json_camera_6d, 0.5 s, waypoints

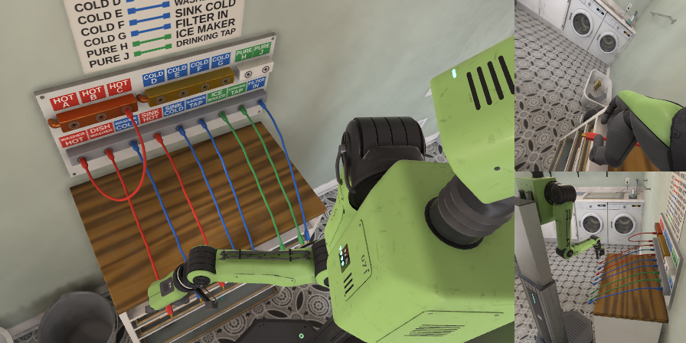R -221 342 997, -3 52 85, -96 23 -18, 12, tips 18 28 106, 18 66 107, 6 44 74, -10 40 66. Base. Camera 1904, 13 -59 -80
{"arm": {"position": [-0.221, 0.342, 0.997], "rotation": [0.291, 0.823, -0.489, -0.956, 0.232, -0.178], "gripper": 0.012, "thumb": [0.018, 0.028, 0.106], "index": [0.018, 0.066, 0.107], "middle": [0.006, 0.044, 0.074], "ring": [-0.010, 0.040, 0.066]}, "base": [0.000, 0.000, 0.000]}

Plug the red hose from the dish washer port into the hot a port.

{"arm": {"position": [-0.227, 0.339, 1.009], "rotation": [0.344, 0.886, -0.311, -0.906, 0.225, -0.359], "gripper": 0.012, "thumb": [0.018, 0.028, 0.106], "index": [0.018, 0.066, 0.107], "middle": [0.006, 0.044, 0.074], "ring": [-0.010, 0.041, 0.066]}, "base": [0.000, 0.000, 0.000]}
